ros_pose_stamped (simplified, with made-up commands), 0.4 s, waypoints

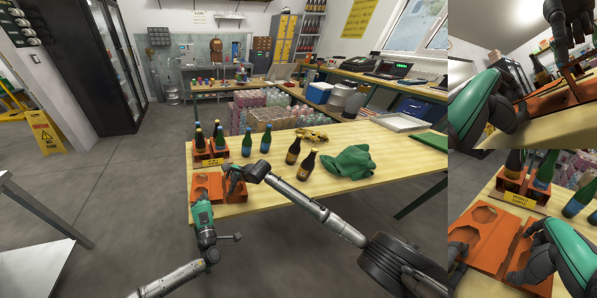R 525 -38 72, -3 34 -94, 100 7 0, 49, tips 15 3 125, 14 91 125, 6 43 74, -10 41 66, -21 39 60. L 489 61 28, 87 10 -48, -45 -21 -87, 0, tips 18 -40 107, 20 -57 105, 6 -45 63, -10 -43 56, -22 -42 51. Base. Camera 102 -2 593, 79 -3 -61, -4 -100 0
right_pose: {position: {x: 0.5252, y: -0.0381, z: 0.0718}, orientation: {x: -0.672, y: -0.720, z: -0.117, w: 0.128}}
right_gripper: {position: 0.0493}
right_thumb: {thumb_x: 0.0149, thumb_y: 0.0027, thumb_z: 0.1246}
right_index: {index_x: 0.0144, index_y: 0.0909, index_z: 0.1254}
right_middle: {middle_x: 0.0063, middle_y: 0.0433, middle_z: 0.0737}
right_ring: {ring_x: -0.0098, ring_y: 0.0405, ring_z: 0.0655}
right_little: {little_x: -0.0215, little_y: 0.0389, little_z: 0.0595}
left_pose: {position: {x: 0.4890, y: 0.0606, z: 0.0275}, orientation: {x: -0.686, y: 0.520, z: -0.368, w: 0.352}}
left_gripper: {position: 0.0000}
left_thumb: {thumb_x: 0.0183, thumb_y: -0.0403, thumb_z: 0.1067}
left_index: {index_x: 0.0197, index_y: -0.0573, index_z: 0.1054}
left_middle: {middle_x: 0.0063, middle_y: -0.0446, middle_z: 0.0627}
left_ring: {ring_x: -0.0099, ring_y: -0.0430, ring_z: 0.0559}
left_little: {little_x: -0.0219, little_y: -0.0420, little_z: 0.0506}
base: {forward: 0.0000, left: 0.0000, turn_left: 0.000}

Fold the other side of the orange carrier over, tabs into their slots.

right_pose: {position: {x: 0.5264, y: -0.0384, z: 0.0643}, orientation: {x: -0.676, y: -0.718, z: -0.117, w: 0.122}}
right_gripper: {position: 0.0343}
right_thumb: {thumb_x: 0.0130, thumb_y: 0.0087, thumb_z: 0.1244}
right_index: {index_x: 0.0144, index_y: 0.0929, index_z: 0.1254}
right_middle: {middle_x: 0.0063, middle_y: 0.0437, middle_z: 0.0735}
right_ring: {ring_x: -0.0098, ring_y: 0.0405, ring_z: 0.0649}
right_little: {little_x: -0.0209, little_y: 0.0391, little_z: 0.0588}
left_pose: {position: {x: 0.4910, y: 0.0586, z: 0.0254}, orientation: {x: -0.685, y: 0.523, z: -0.371, w: 0.346}}
left_thumb: {thumb_x: 0.0204, thumb_y: -0.0584, thumb_z: 0.0926}
left_index: {index_x: 0.0216, index_y: -0.0421, index_z: 0.0970}
left_middle: {middle_x: 0.0063, middle_y: -0.0447, middle_z: 0.0627}
left_ring: {ring_x: -0.0100, ring_y: -0.0429, ring_z: 0.0559}
left_little: {little_x: -0.0212, little_y: -0.0411, little_z: 0.0511}
base: {forward: 0.0001, left: 0.0000, turn_left: 0.000}
